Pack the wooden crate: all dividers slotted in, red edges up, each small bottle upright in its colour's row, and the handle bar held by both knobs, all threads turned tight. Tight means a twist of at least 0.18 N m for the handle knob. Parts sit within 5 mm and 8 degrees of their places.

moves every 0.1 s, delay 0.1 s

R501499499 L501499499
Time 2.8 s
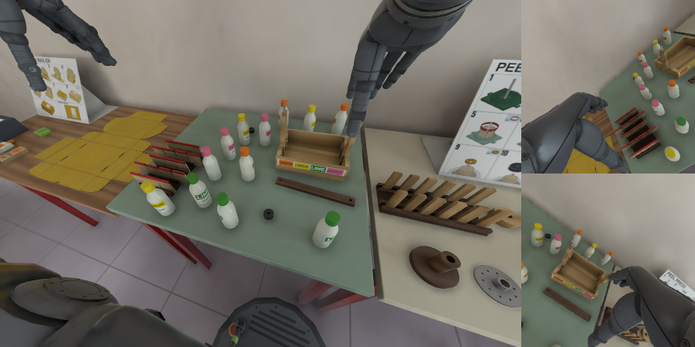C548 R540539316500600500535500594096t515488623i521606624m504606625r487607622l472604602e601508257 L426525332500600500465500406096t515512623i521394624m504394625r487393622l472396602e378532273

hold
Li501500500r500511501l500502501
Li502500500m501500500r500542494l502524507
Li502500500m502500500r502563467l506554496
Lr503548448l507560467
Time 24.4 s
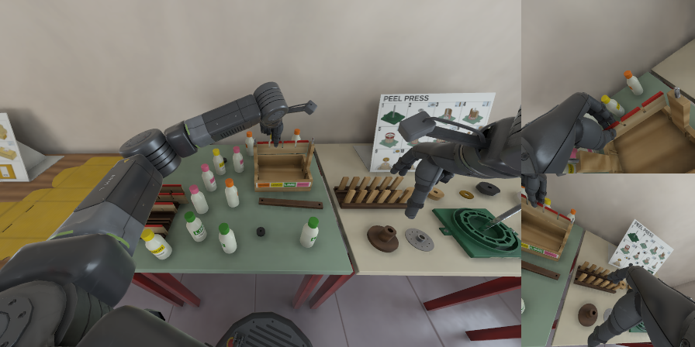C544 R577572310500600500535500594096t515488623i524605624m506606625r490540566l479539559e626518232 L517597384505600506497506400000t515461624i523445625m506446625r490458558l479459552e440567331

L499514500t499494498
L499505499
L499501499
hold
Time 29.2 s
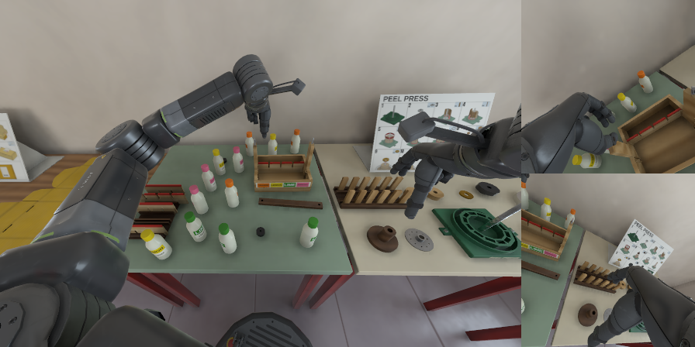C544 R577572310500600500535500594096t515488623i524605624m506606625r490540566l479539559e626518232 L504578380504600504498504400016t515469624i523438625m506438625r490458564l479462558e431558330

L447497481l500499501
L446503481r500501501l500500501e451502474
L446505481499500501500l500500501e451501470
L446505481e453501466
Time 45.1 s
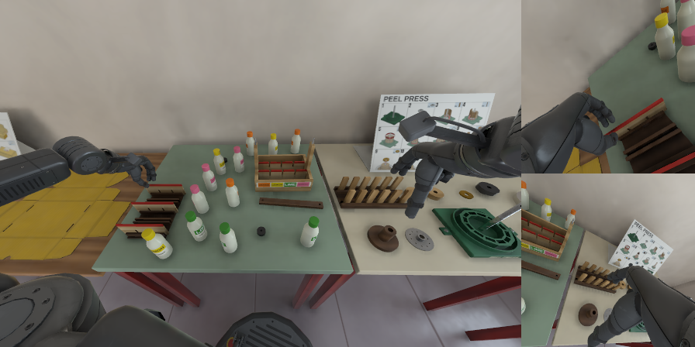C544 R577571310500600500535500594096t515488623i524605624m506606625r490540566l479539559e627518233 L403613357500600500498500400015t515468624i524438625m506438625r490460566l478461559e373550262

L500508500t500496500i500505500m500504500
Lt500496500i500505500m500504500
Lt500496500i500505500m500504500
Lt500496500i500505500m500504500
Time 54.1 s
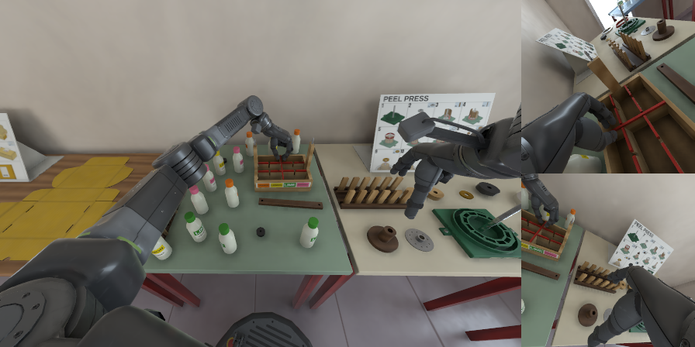C544 R577572310500600500535500594096t515488623i524605624m506606625r490540566l479539559e626518232 L523608390505600494400505497013t515467625i523439626m507439625r490459559l478460554e454571331

L488448499500497500500r500500504l500500503
L476455499500493501500r500500503e476480502
L460472500500488501500l500500502
L450488500499485501500r500500502
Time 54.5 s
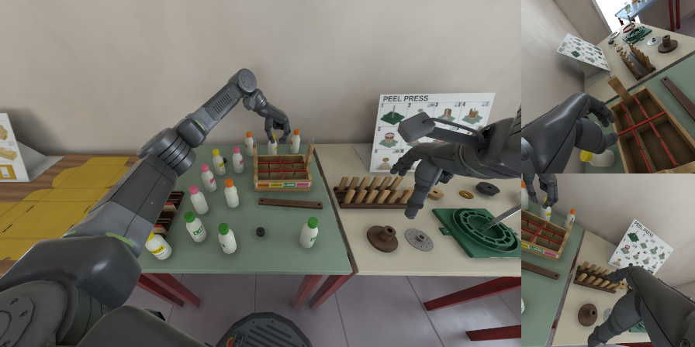C544 R576572310500600500535500594096t515488623i524605624m506606625r490540566l479539559e626518232 L514590390505600495401504488016t515468625i524437626m507438625r490459564l478460557e444564332

L444500500499484501500i500500499r500501502l501501502
L444502500500484501500
L445504500500483501500
L445504499499483501500e454501481
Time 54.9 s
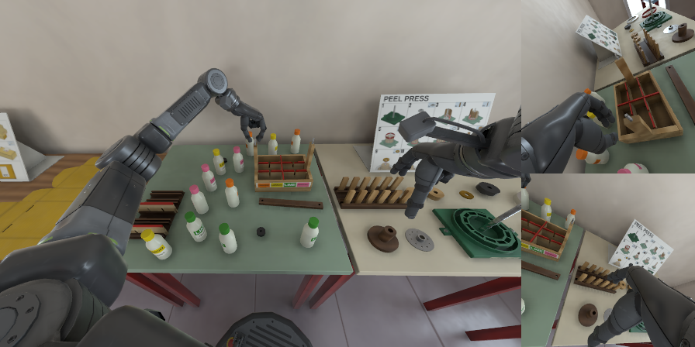C544 R577572310500600500535500594096t515488623i524605624m506606625r490540566l479539559e627518232 L494591390504600496405503468016t515468625i523438625m507438625r490460566l479461559e428566328

L445504496499483502500
L446504493500483502500
L446503490500483501500
L447504487500482501500
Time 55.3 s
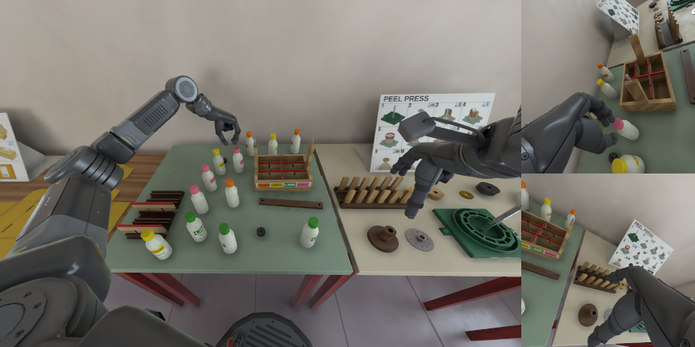C544 R577572310500600500535500594096t515488623i524605624m506606625r490540566l479539559e627518232 L469593388504600496418501443016t515468625i524437625m507438625r490460566l479461559e405567316

L447504483500482502500
L449504479500482502500
L452503475500482501500
L454503471500482501500
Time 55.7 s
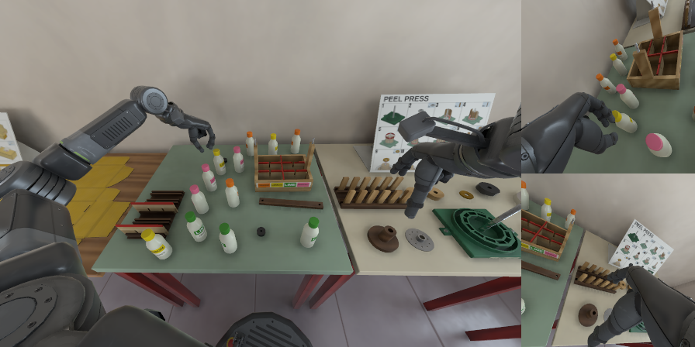C544 R577572310500600500535500594096t515488623i524605624m506606625r490540566l479539559e627518232 L447595380503600498436500423016t515468625i524437625m507438625r490460566l479461559e389564300

L455504467500482501500
L458504465500483501500
L461504462500483501500
L462503460500483501500e482471445
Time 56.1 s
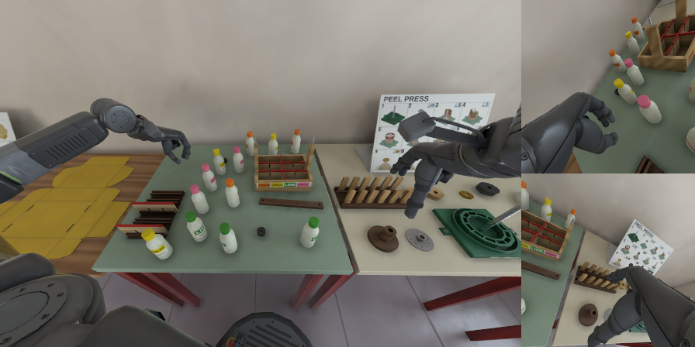C544 R577572310500600500535500594096t515488623i524605624m506606625r490540566l479539559e627518232 L429598366502600499457500409016t515468625i524437625m507438625r490460566l479461559e377554279

L463504459500483501500e488472446
L464504459500483501500e492475445
L464504459500483501500
L465505460500484501500
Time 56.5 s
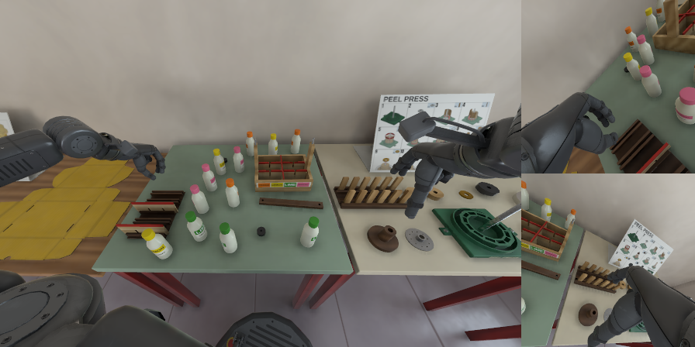C543 R577572310500600500535500594096t515488623i524605624m506606625r490540566l479539559e627518233 L414600350501600500481500402016t515468625i524437625m507438625r490460566l479461559e373543257

L468512463500485501500
L473519469500488501500
L485523482500493500500
L495523494
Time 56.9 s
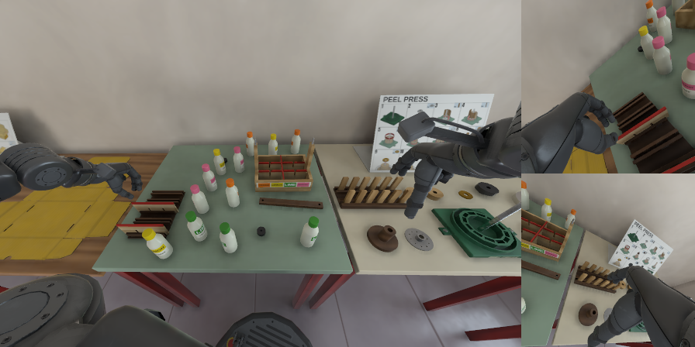C543 R577572310500600500535500594096t515488623i524605624m506606625r490540566l479539559e627518233 L402607337500600501498501400016t515468625i524437625m507438625r490460566l479461559e375537243

L501516501
hold
hold
hold
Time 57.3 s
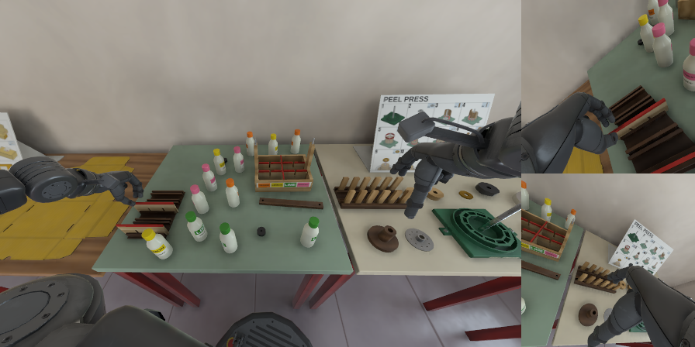C543 R577572310500600500535500594096t515488623i524605624m506606625r490540566l479539559e627518233 L402611337500600500498500400016t515468625i524437625m507438625r490460566l479461559e375537243

hold
L501499500
L502499501
L503499502
hold
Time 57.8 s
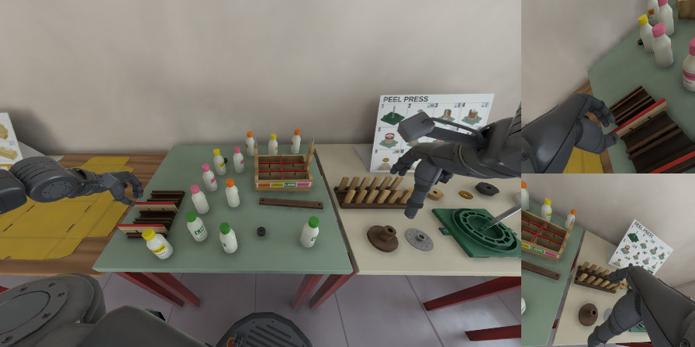C543 R577572310500600500535500594096t515488623i524605624m506606625r490540566l479539559e627518233 L403611337500600500498500400016t515468625i524437625m507438625r490460566l479461559e375537244

hold
L501499500
hold
L501502500
L502508500
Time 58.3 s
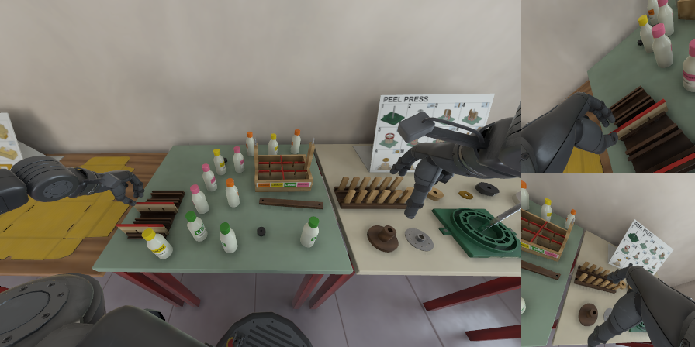C543 R577572310500600500535500594096t515488623i524605624m506606625r490540566l479539559e627518233 L403611338500600500498500400016t515468625i524437625m507438625r490460566l479461559e374537244

L502514500t500494499i500504500m500505500
L502515500
L501512500t500494500i500504500m500505500
L501505500499499501500t500496500i500504500m500505500
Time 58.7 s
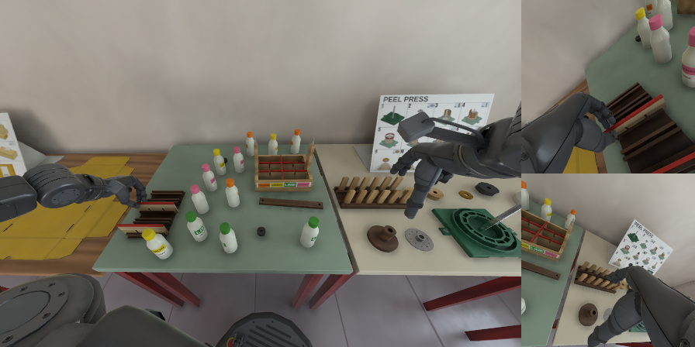C543 R577572310500600500535500594096t515488623i524605624m506606625r490540566l479539559e627518233 L403617337500600500498500400006t515463624i524441625m507443625r490460566l479461559e374539246

L501501500t500496500i500504500m500505500
L502499500500500500500t500495500i500504500m499506500
Lt500500499i500504500m499500499
Lt500498499i500502500m500502499
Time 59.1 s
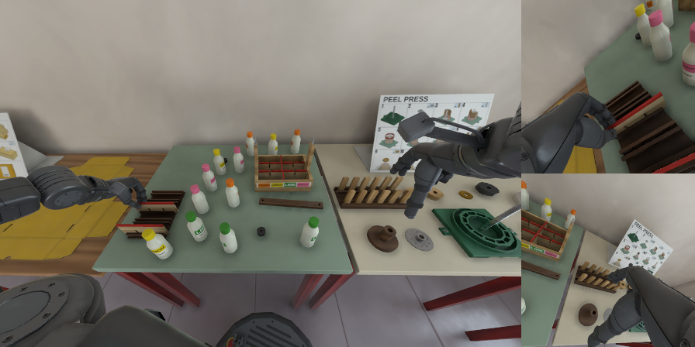C543 R577572310500600500535500594096t515488623i524605624m506606625r490540566l479539559e627518233 L403617337500600500498500400001t515462625i524445626m506446626r490460566l479461559e374539246

Lt501492498m500504498r500500499
Lt501489497i499502499m500506498r500500497l500500497
L501495501e500503499
L501485501i499503498r500500497
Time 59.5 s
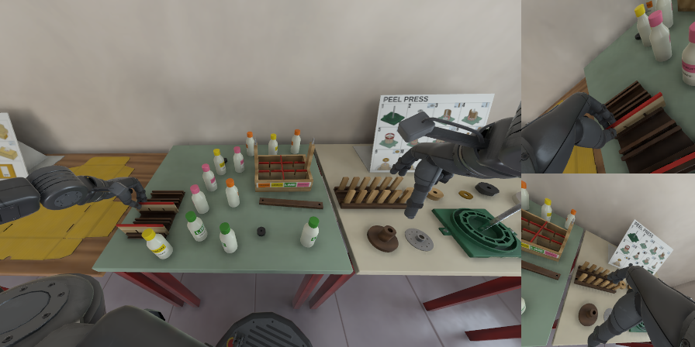C543 R577572310500600500535500594096t515488623i524605624m506606625r490540566l479539559e627518233 L403617337500600500498500400000t515460625i524445626m507446626r490460563l479461557e374539246

L501477500r500500497l501499498
L501475499l501499498
L501480500r500500497l500499498
L501489501
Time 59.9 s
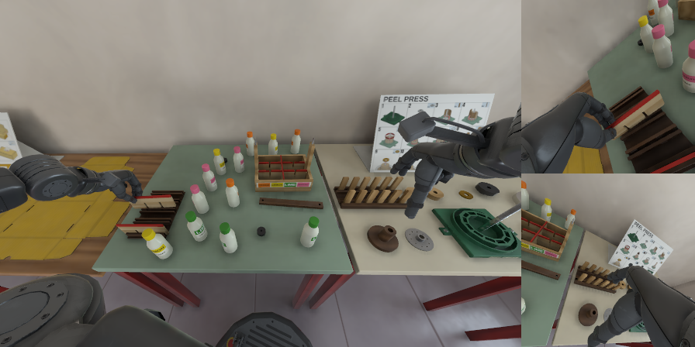C543 R577571310500600500535500594096t515488623i524605624m506606625r490540566l479539559e627518233 L403609337500600500498500400000t515460625i524445625m507446626r491460561l479460555e375537244

Lt500492498r499499498l500499498
hold
hold
L501486500r500499499
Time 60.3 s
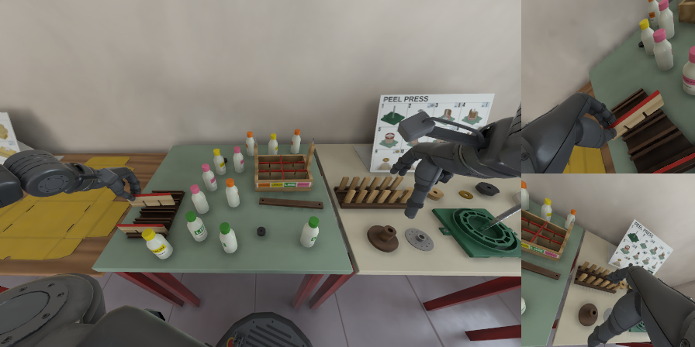C543 R577571310500600500535500594096t515488623i524605624m506606625r490540566l479539559e627518233 L403607337500600500498500400000t515460625i524445625m507446626r490459558l478459553e375537243

L502470500
L505455502500501500500e501498493
L510448504500504500500e500501499
L517446508500507500500e498503509
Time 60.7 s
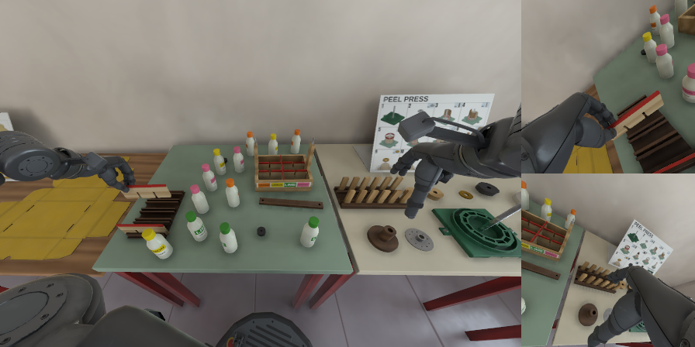C543 R577571310500600500535500594096t515488623i524605624m506606625r490540566l479539559e627518233 L404592338500600500496500400000t515460625i524445625m507446626r490459558l478459552e375536241

L524448512499510500500
L533455517499514500500
L540464520499516499500
L545473522499518499500
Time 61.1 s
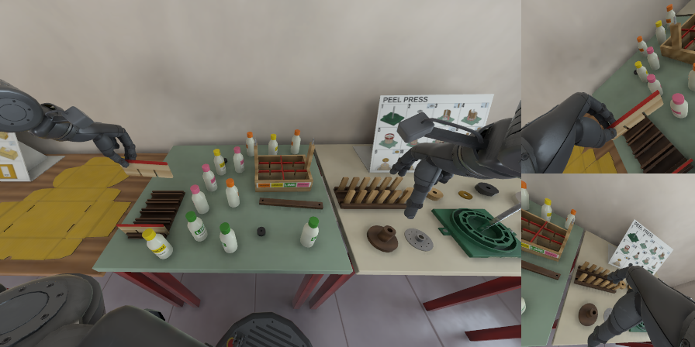C543 R577572310500600500535500594096t515488623i524605624m506606625r490540566l479539559e627518233 L417573344500600499478499402000t515460625i524445625m507446626r490459558l478459552e374539254

L547481523499519499500
L547488523500520499500
L547492523500520499500
L547493523500520499500
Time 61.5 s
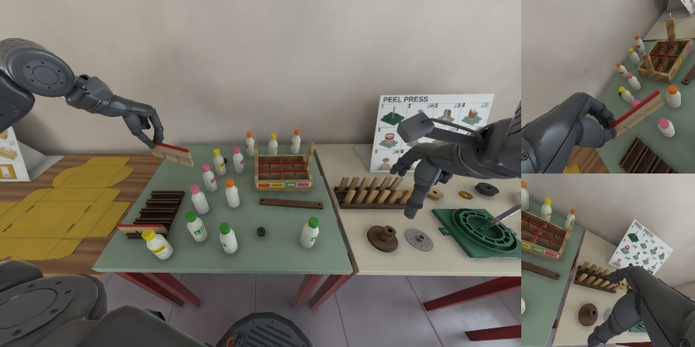C543 R577572310500600500535500594096t515488623i524605624m506606625r490540566l479539559e627518233 L435567353501600498452499412000t515460625i524445625m507446626r490459558l478459552e377552280

L548494523500520499500
L549494523500520499500e542529562
L548494522500520500500e543516552
L547493521500519499500
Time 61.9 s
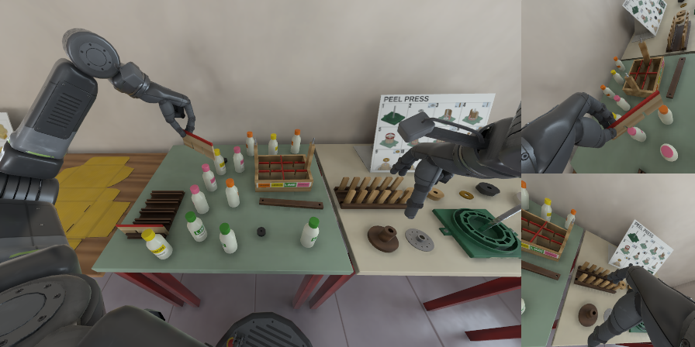C544 R577572310500600500535500594096t515488623i524605624m506606625r490540566l479539559e627518232 L454565363502600497429499429000t515461625i524445625m507446626r490459558l479459552e394565306

L548493521500520499500
L547494521500520499500
L547494522501520499500
L546494522501519498500
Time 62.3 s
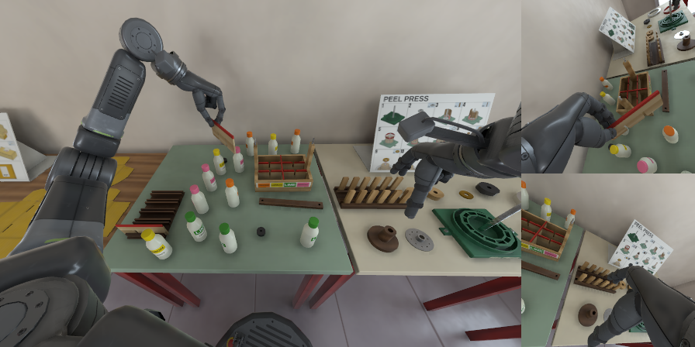C544 R577572310500600500535500594096t515488623i524605624m506606625r490540566l479539559e627518232 L471563371502600496414500449000t515461625i524445625m507446626r490459558l479459552e408566319

L547494521501519498500
L546497521501519499500
L546502521501519499500
L545511521501519498500
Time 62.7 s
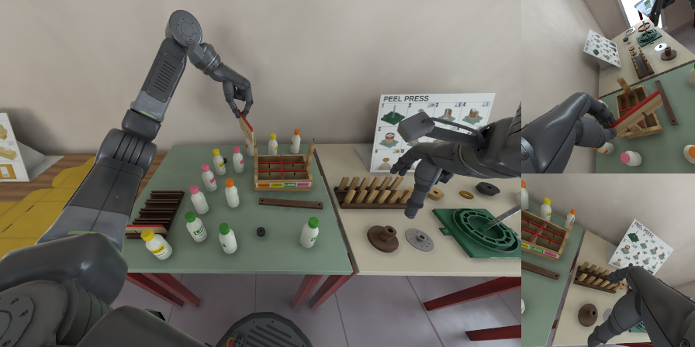C544 R577572310500600500535500594096t515488623i524605624m506606625r490540566l479539559e626518232 L490562380503600495403501475000t515461625i524445625m507446626r490459558l479458552e429562329

L544521520501519498500
L537534517501516499500
L529544514501512499500
L518552509501508499500
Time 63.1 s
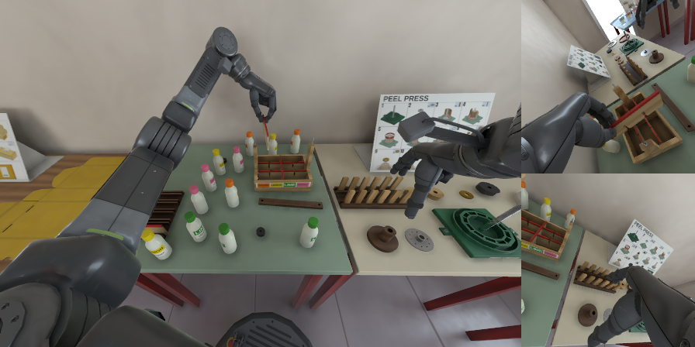C544 R577572310500600500535500594096t515488623i524605624m506606625r490540566l479539559e626518232 L508575389503600495400503502000t515461625i524445625m507446626r490459558l479458552e452559333

L509553505500504499500
L503552501
L500546500
L499531499501500500500
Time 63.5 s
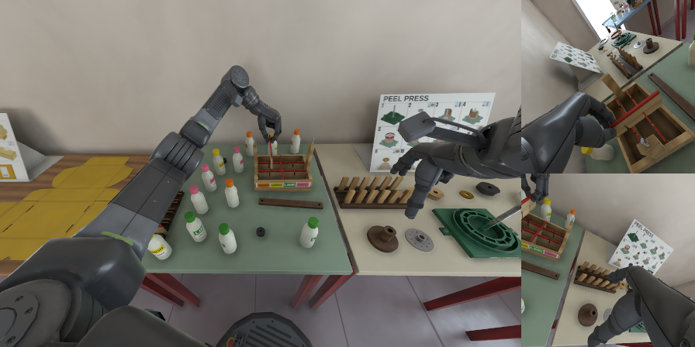C544 R577572309500600500535500594096t515488623i524605624m506606625r490540566l479539559e626518232 L511597390504600494400504506000t515461625i524445625m507446626r490459558l479458552e453570332

L499518499
L500506499
hold
hold
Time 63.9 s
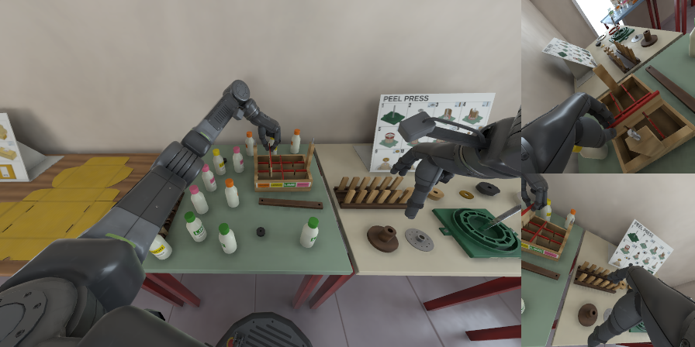C544 R577572310500600500535500594096t515488623i524605624m506606625r490540566l479539559e626518232 L511602391504600495400504506000t515461625i524445625m507446626r490459558l479458552e453573331

hold
hold
hold
L499499498
L498498498
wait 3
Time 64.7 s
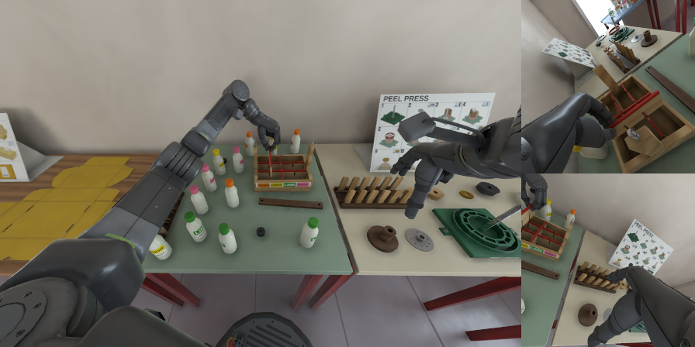C544 R577572310500600500535500594096t515488623i524605624m506606625r490540566l479539559e626518232 L511602390504600495400504506000t515461625i524445625m507446626r490459558l479458552e452573331

L500501499499501501500t500491497m499504498r500499500
L500503499498502502500
L500504499
L500504499
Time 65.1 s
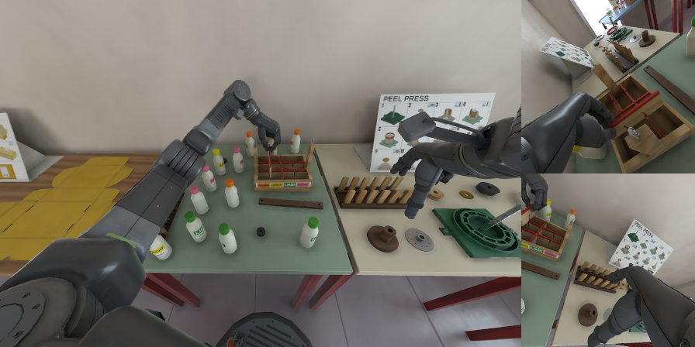C544 R577572310500600500535500594096t515488623i524605624m506606625r490540566l479539559e626518232 L511603390502600493400502507000t515460625i524445625m506446626r490458558l479458552e454572331

L500504499501500501500
L499503498
L499501497502500500500
L499501497503500500500e490505498
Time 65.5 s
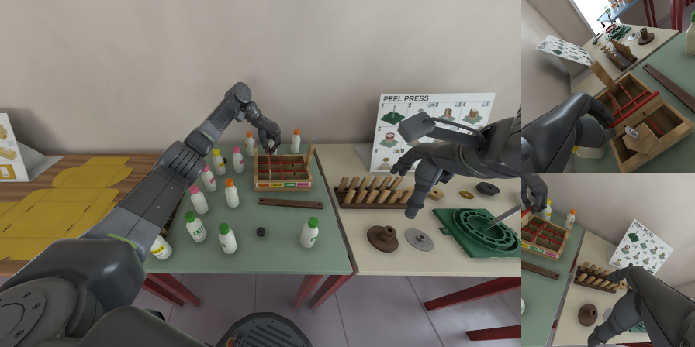C544 R577572310500600500535500594096t515488623i524605624m506606625r490540566l479539559e626518232 L511605390501600494400501508000t515460625i524445625m506446626r490458558l479458552e453573331

L499501497503500500500e492503500
L499501498
L500502499
L500502499
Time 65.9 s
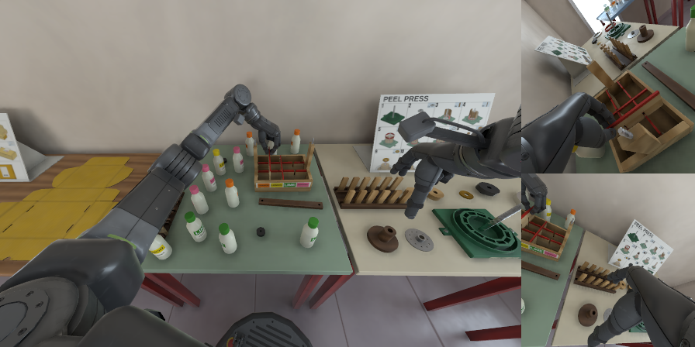C544 R577572310500600500535500594096t515488623i524605624m506606625r490540566l479539559e626518232 L511606390501600497400501508000t515460625i524445625m506446626r490458558l479458552e451574331

L500501499
hold
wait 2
L499504499500500499500
L499510499
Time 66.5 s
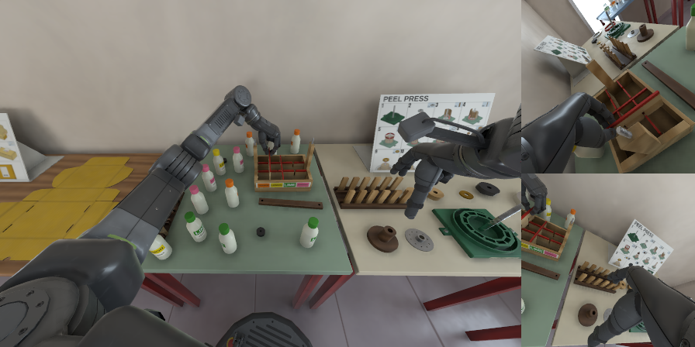C544 R577572310500600500535500594096t515488623i524605624m506606625r490540566l479539559e626518232 L511606390501600497400501508000t515460625i524445625m506446626r490458558l479458552e451575331

L499512499499499499500
L500510499
L500512499
L500514499
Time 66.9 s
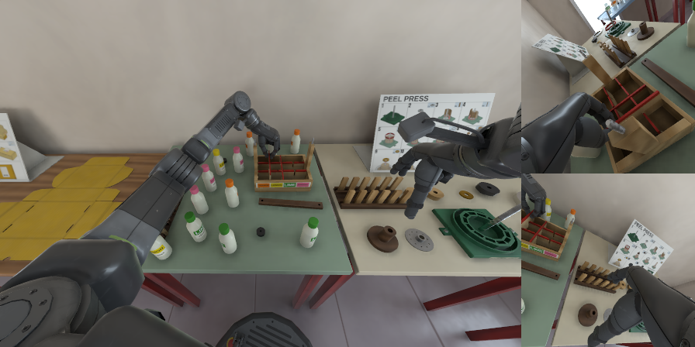C544 R577572310500600500535500594096t515488623i524605624m506606625r490540566l479539559e626518232 L511611390502600496400503507000t515460625i524445625m506446626r490458558l479458552e451577330

L499514499
L499511499t499493498i500503500m500504499
L499506499t500498500i500501500m500501500
L500502499t500501500i500500499m500499500
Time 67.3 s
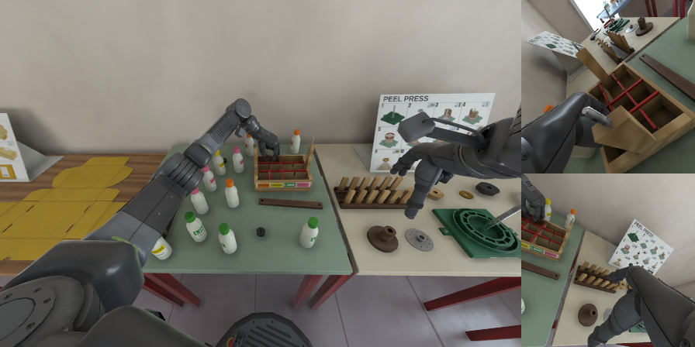C544 R577572310500600500535500594096t515488623i524605624m506606625r490540566l479539559e626518232 L511617390502600496400503507000t515460625i524444626m506446626r490458558l479458552e451580330

L500501499t500501500i500499500
L500497499t500501500i500498500m500498500
L500485499t500502500i500497500m500497500
L499470499t500506500i500494500m500494500r500500501l500501501
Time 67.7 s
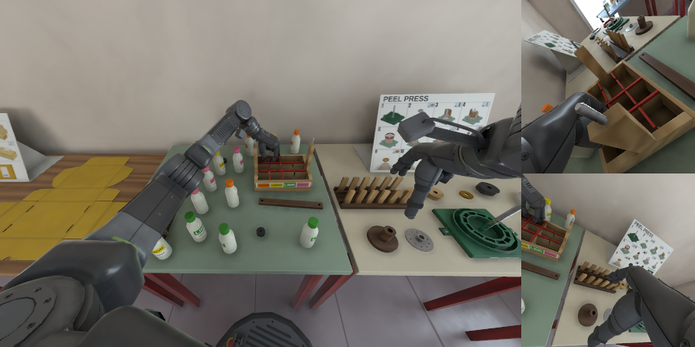C544 R577572310500600500535500594096t515488623i524605624m506606625r490540566l479539559e626518232 L511617390502600496400503507003t515462625i524443625m506444626r490458558l479458552e451580329

L499455499t500507499i500494500m500494499r500500503
L498447498t500505499i500497500r500501504l501503503
L494442496500498500500r500500504l501502503
L487443494500495500500r500500503l501502503e487476504
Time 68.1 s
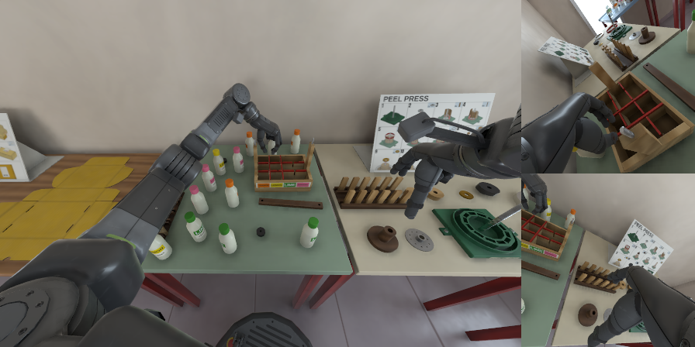C544 R577572310500600500535500594096t515488623i524605624m506606625r490540566l479539559e626518232 L511598390502600496400503507016t515469624i524437625m506438625r490459561l479461555e451571332

L477448491500492500500l500500502
L468454487500489501500r500500502l500500502
L458467483500485501500
L451478481500482501500l500500501
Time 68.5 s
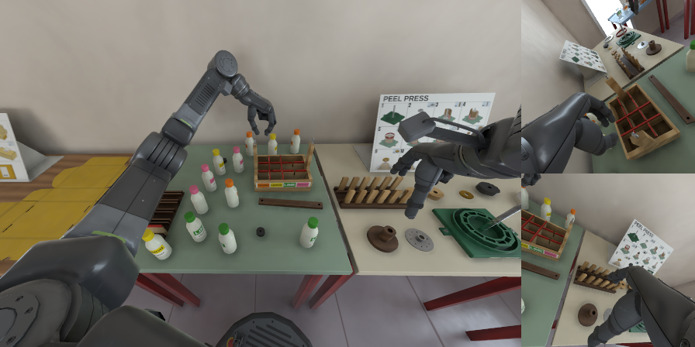C544 R577572310500600500535500594096t515488623i524605624m506606625r490540566l479539559e626518232 L500578386502600497400502494017t515469624i524437625m506437625r490458564l479462558e437567331

L447490479499481501500r500501501l500499501
L448497479499481500500
L448502478500481500500
L449503477500480501500r500501501l500500501
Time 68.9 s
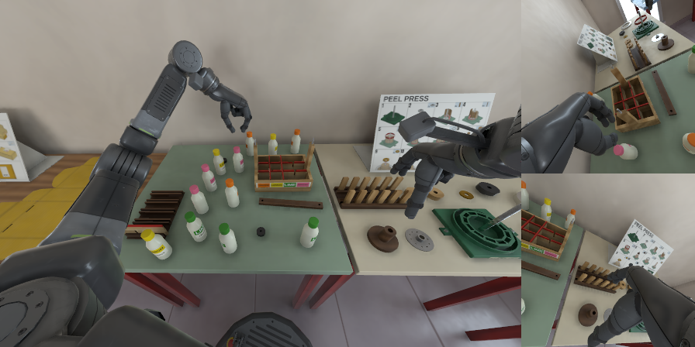C544 R577572310500600500535500594096t515488623i524605624m506606625r490540566l479539559e627518232 L479575378502600498406501467017t515469624i524437625m506437625r490459565l479461559e415572322

L450504474499480501500e447499464
L451504473499481501500
L452504472500481501500
L454504471500481501500
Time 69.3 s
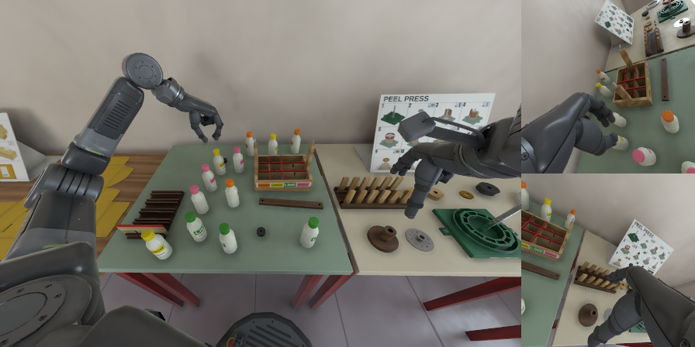C544 R577572310500600500535500594096t515488623i524605624m506606625r490540566l479539559e627518232 L461577369502600498417500444017t515469624i524437625m506437625r490460566l478461560e398571309

L458504470500482501500
L462503470500483501500
L463503468500483501500e472430427
L460503465500481500500e484436424
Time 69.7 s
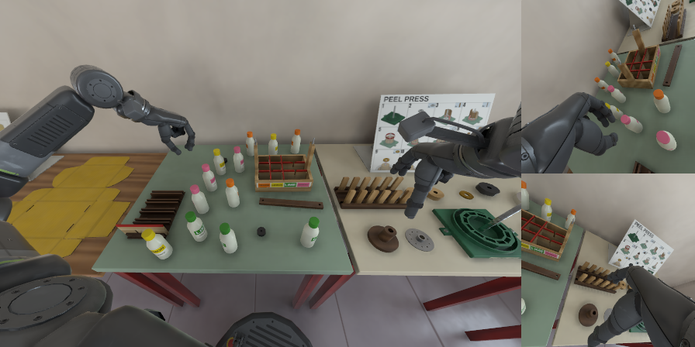C544 R577572310500600500535500594096t515488623i524605624m506606625r490540566l479539559e627518232 L443579357501600499434500425017t515469624i524437625m506437625r490460566l478461560e379556285

L459503463500480499500e494449425
L459504462500480500500e502461429
L460504460500480501500
L462504460500481501500
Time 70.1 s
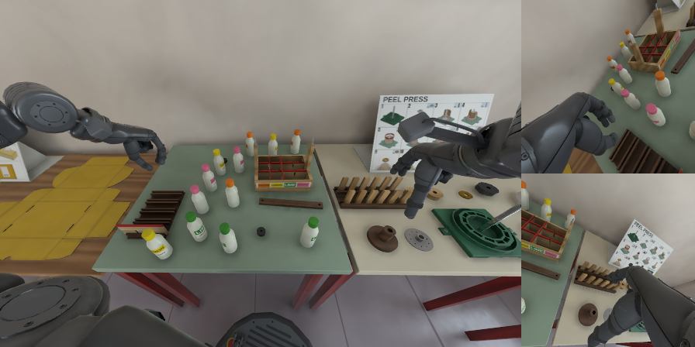C543 R577572310500600500535500594096t515488623i524605624m506606625r490540566l479539559e627518233 L424581340501600500461500408017t515469624i524437625m506437625r490460566l478461560e376531247

L462505459500481501500
L463507460500481501500e517494442
L467517464499483501500e512508452
L473532471499486500500e509511466
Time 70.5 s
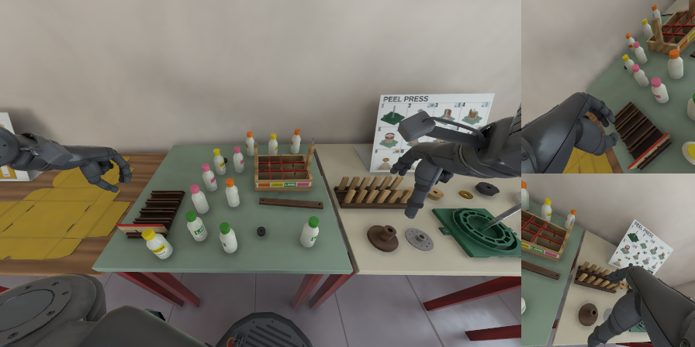C543 R577571310500600500535500594096t515488623i524605624m506606625r490540566l479539559e627518233 L408584324500600501487501401017t515469624i524437625m506437625r490460566l478461560e382528223

L483545483499491500500e503508485
L493551494e496506503
L500547500e492508511
L502537501500500501500
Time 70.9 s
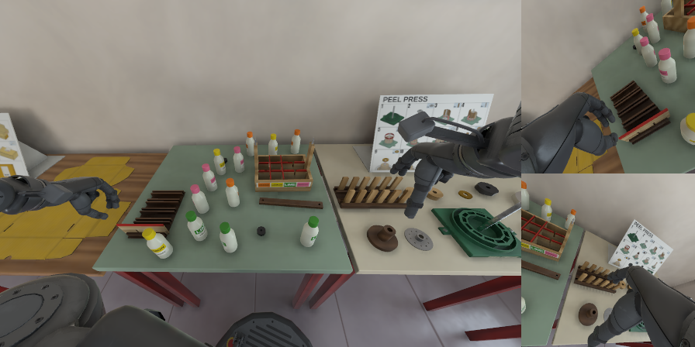C543 R577572310500600500535500594096t515488623i524605624m506606625r490540566l479539559e627518233 L402600317501600500498500400017t515469624i524437625m506437625r490460566l478461560e383531220

L502521500
L501508500
L501500500
hold
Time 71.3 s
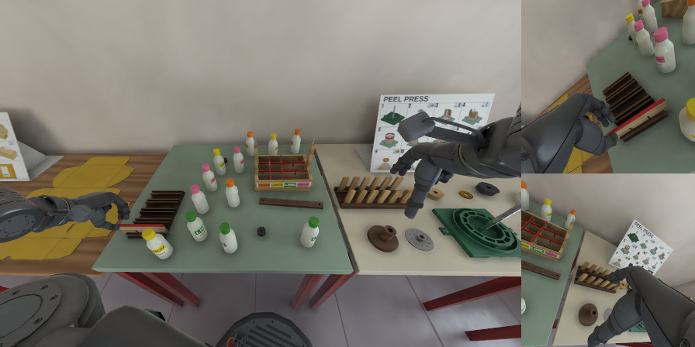C543 R577571310500600500535500594096t515488623i524605624m506606625r490540566l479539559e627518233 L402611317500600500498500400017t515469624i524437625m506437625r490460566l478461560e380534223

hold
hold
L501499502
L501500503
hold
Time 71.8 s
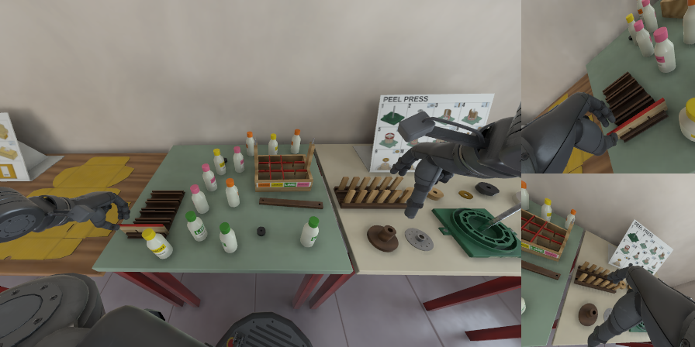C543 R577571310500600500535500594096t515488623i524605624m506606625r490540566l479539559e627518233 L402611317500600500498500400017t515469624i524437625m506437625r490460566l478461560e380534223

hold
hold
L502505501
L502512501t500497500i500502500m500503500
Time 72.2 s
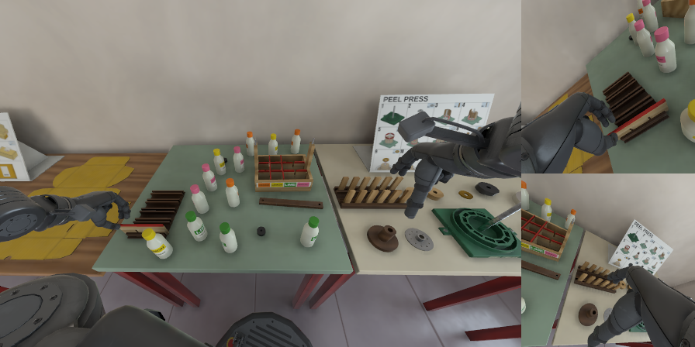C543 R577571310500600500535500594096t515488623i524605624m506606625r490540566l479539559e627518233 L402612318500600500498500400017t515469624i524437625m506437625r490460566l478461560e380534224

L502515501t500495500i500504500m500505500
L502514500i500505500m500505500
L502508500t500496500i500505500m500505500
Lt500496500i500505500m500505500
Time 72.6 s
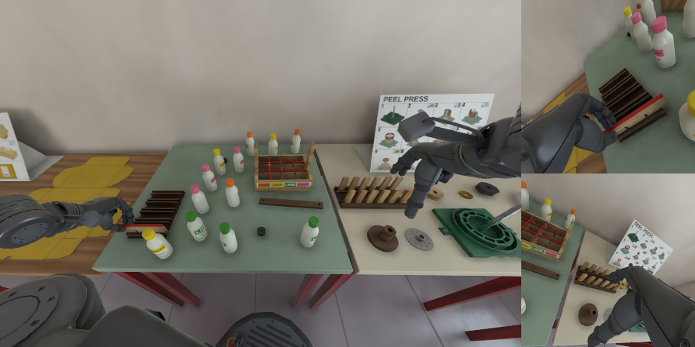C543 R577571310500600500535500594096t515488623i524605624m506606625r490540566l479539559e627518233 L403617317500600500498500400006t515464624i524442625m506443625r490460566l478461560e379537225

Lt500496500i500505500m500505500
L501500501t500496500i500505500m500505500
L501500501t500497499i499501499m500502499
Lt501493497i499502498m499503497r500499498l500500498
